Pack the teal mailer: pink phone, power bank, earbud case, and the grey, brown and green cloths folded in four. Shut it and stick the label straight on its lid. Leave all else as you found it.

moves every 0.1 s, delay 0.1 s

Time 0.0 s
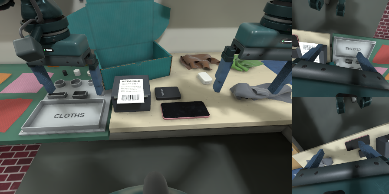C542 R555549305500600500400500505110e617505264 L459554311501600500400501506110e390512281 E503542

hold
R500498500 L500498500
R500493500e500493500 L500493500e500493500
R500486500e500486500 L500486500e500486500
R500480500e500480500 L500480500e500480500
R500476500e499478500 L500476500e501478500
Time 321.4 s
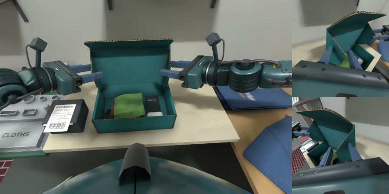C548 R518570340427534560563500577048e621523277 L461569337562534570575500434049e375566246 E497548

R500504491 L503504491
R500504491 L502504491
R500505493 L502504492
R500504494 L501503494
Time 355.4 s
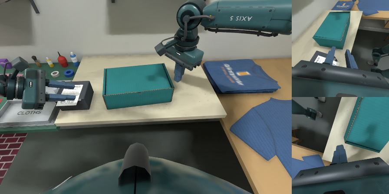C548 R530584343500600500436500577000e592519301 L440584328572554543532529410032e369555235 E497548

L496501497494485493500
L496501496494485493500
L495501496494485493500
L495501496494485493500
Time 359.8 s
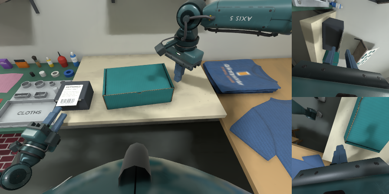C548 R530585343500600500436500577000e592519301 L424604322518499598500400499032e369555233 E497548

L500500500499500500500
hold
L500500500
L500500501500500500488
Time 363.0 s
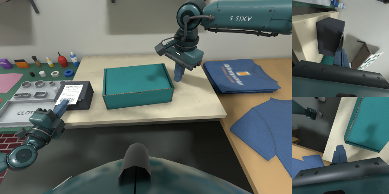C548 R530585343500600500436500577000e592519301 L425602333518508598500400508000e369556236 E497548

L499495501495500499500
L499496501494500500500
L500495501495500500500
L500495500495500499500
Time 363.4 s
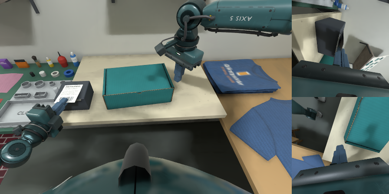C548 R530585343500600500436500577000e592519301 L425600333518516597500401516000e368552235 E497548

L500496500495500499500
L500497501
hold
hold
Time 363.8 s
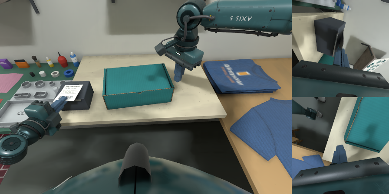C548 R530585343500600500436500577000e592519301 L425598333518520596499402520000e368550235 E497548

hold
L500499500
L501497500501500500500
L501495500502500500500
L501494501502500500500
L501493501502500500500
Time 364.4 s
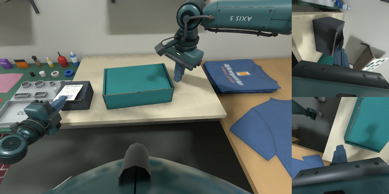C548 R530585343500600500436500577000e592519301 L426597333518518597499402519000e368550235 E497548

L502493501502500501500
L502493501503500501500
L502494501503500500500
L503495501
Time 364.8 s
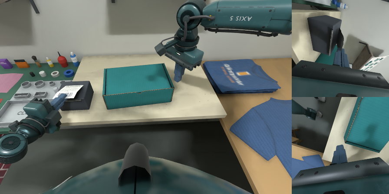C548 R530585343500600500436500577000e592519301 L426594334518515597500401515000e368550235 E497548

L503495501502500500500
L503494502503499500500
L503495501503499500500
L504495501
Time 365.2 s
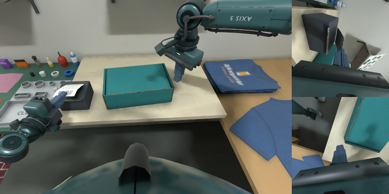C548 R530585343500600500436500577000e592519301 L428592334517512598499401512000e368551235 E497548

L505495501502500500500
L505495501503500500500
L504496501503500500500
L504496501502499500500
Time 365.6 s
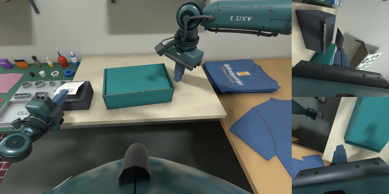C548 R530585343500600500436500577000e592519301 L429590335517508598499400509000e369553236 E497548

L504496501502499501500
L505495501502500501500
L505495502503500500500
L505496502
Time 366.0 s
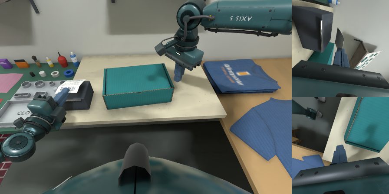C548 R530585343500600500436500577000e592519301 L431588335516506598500400506000e369554238 E497548

L504497501502499500500
L504495501503499500500
L504495501
L504496501502500501500
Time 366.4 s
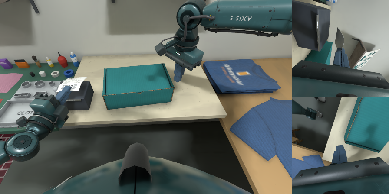C548 R530585343500600500436500577000e592519301 L433586336515502599500400502000e370556239 E497548

L503498501
hold
hold
L500500500
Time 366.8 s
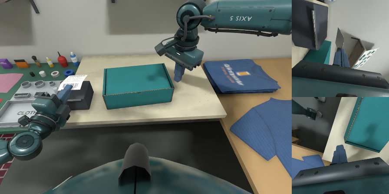C548 R530585343500600500436500577000e592519301 L434586336515501599501400500000e370557239 E497548

R499500503500498500500 L503500500
R498500506501496500500 L507500501
R496500512502493499500 L514500503500499499500
R494499517502490499500 L520500504500498499500
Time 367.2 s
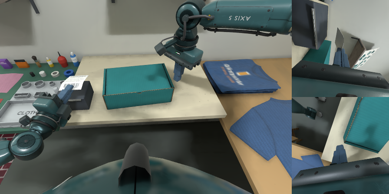C548 R530585344500600501434500575000e591519302 L435586336515500599501400500000e371557240 E497548

R492499523502487499500 L525500505500498500500
R491499525503485499500 L529500506500498500500
R491499526504484499500 L531500506500498500500
R491499526503484499500 L530500506500498500500e519520524
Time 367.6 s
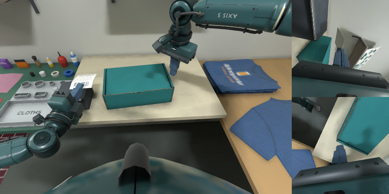C548 R526584354502600505420498560000e583520305 L447586338512500599500400500000e377568249 E497548

R491500526503484499500 L530500506e520517525
R490500524503485499500 L530500507500499500500e520511529
R490500521504485499500 L530500508500499500500e521506533
R489500518504486499500 L529500509500499500500e522501535
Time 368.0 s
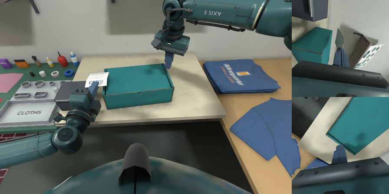C548 R522584364502600509409498541000e575522308 L459585341510500599500400500000e386573261 E497548

R489501515503486499500 L529502509500499500500e524501533
R489501513503486499500 L529502510e525501530
R489501511503487499500 L529502511e526501527
R489501509503487500500 L529503511499500500500e526501524
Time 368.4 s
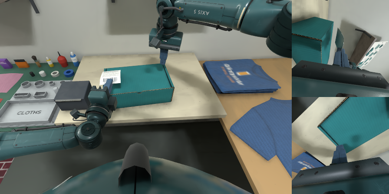C548 R518584370501599514402498521000e569524309 L472586345509500600500400500000e396574274 E497548

R489501509503487500500 L529503511e527502522
R489502508503487499500 L529503511e527502520
R489502508503488499500 L529502512499500500500e528502518
R489501508502488499500 L528502512e527502516
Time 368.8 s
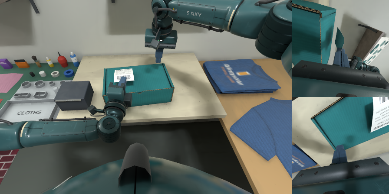C548 R513585374499598517400498502000e564525310 L484587350509501600500400501000e407574283 E497548

R490501508502489499500 L526502510e525502513
R491502507502490499500 L523503508e522501511
R494501505502493500500 L516501506
R496500503501495500500 L510501504
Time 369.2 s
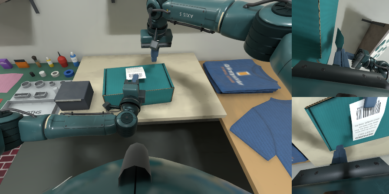C548 R509585377498598520401500489000e561526310 L493588354509501600500400501000e415575287 E497548

L504500502
R499500500
hold
L500500500
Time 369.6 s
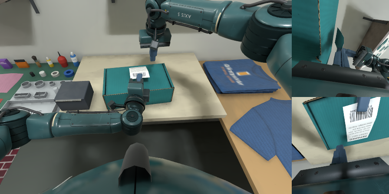C548 R508585377497598520401500484000e560526310 L496588355509501600500400501000e417575288 E497548

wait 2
R498500500 L500501500
R496501500 L500501500499500500500
R491502499 L500502500
R488502498 L500503501498500499500
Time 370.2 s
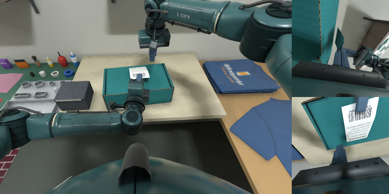C548 R507586377497598520401500484000e558527310 L496589355509502600500400502000e417575288 E497548

R486502497 L499505501498500499500
R487503498 L500504501498500499500
R486504498 L500504501498500500500
R486504498 L500504501497500500500
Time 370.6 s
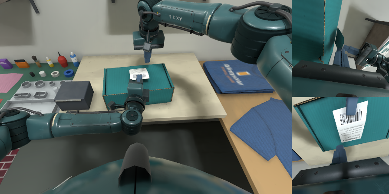C548 R501587376497598520401500484000e554528310 L496590355509505599498400505000e418576287 E497548

R487505498 L500504500497500500500
R489507498 L500504500496500499500
R490509498 L500505501496500499500e499495503
R490510498 L499505501496500499500
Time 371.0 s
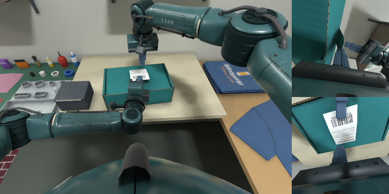C548 R496590375497598520401500484000e549529310 L496592356509510599498401511000e417575288 E497548

R491510498501500500500 L499504501496500500500
R492509498 L500504500495500500500
R494507498 L500503500
R496505499 L500502500498500499500e500497502
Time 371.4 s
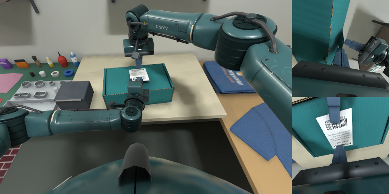C548 R493593375497598521401500484000e547531310 L495594356509516598497401516000e417574288 E497548

R498503500 L500502500
hold
hold
hold
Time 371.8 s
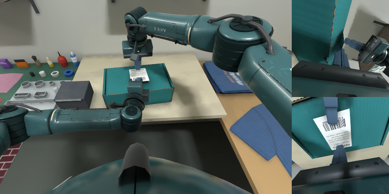C548 R492594374497598521401500484000e546532310 L495594356509517598497402517000e417573289 E497548

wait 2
R500502500
R500503501
R500505502
R500505502
R500505501
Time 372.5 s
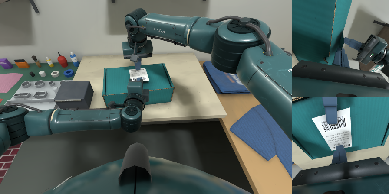C548 R492596375497598521401500484000e546532310 L495594356509517598497402517000e417573289 E497548

R500504501
R500504501
R500505502499500500500
R499505502
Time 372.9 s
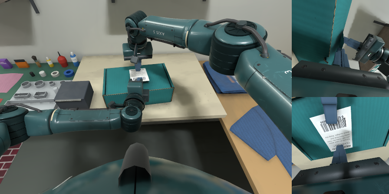C548 R492598376497598521401500484000e544534309 L495594356509517598497401517000e417573289 E497548

R499504501
R499504501
R500504502
R500500500
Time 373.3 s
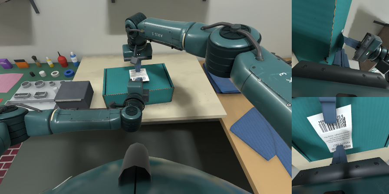C548 R492599376497598520401500484000e543535309 L495594356509517598497401517000e417573289 E497548

hold
hold
hold
hold
